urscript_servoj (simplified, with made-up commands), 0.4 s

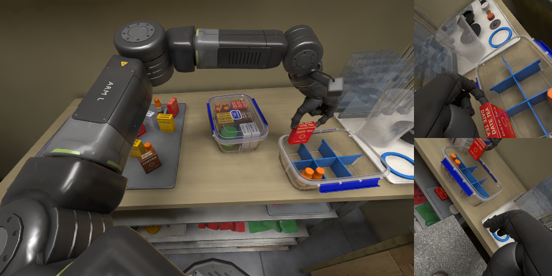R joints 97 76 -76 88 117 -80 -46, 460 -399 1021, 0 0 -100, 50 86 0, 96, tips 15 -12 123, 21 106 124, 4 106 125, -13 107 122, -28 104 102. L joints 111 26 -100 87 96 -55 17, 551 14 1002, -3 3 -100, -69 72 5, 38, tips 15 -4 124, 20 -71 124, 6 -43 74, -10 -40 66, -22 -39 60. Torso joints 248. Base. Head 34 43. Camera 101 44 1337, 55 41 -73, 55 -83 -5
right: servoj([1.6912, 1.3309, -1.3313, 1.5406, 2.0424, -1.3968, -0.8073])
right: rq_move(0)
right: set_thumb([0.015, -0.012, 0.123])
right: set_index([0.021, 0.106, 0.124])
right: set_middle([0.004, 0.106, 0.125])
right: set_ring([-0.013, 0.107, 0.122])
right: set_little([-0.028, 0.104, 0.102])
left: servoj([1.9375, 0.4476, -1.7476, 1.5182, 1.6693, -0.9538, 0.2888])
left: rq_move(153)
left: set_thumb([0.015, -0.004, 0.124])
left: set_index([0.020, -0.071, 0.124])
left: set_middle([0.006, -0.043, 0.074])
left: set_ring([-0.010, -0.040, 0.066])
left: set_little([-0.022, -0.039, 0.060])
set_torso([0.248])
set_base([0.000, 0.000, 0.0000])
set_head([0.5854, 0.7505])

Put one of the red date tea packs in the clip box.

right: servoj([1.6813, 1.3311, -1.3365, 1.5405, 2.0424, -1.3871, -0.8130])
left: servoj([1.8818, 0.4400, -1.7976, 1.5201, 1.6338, -0.8853, 0.2944])
left: rq_move(193)
left: set_thumb([0.015, -0.008, 0.124])
left: set_index([0.020, -0.066, 0.124])
left: set_middle([0.006, -0.044, 0.074])
left: set_little([-0.021, -0.039, 0.060])
set_torso([0.252])
set_base([0.000, 0.000, -0.0003])
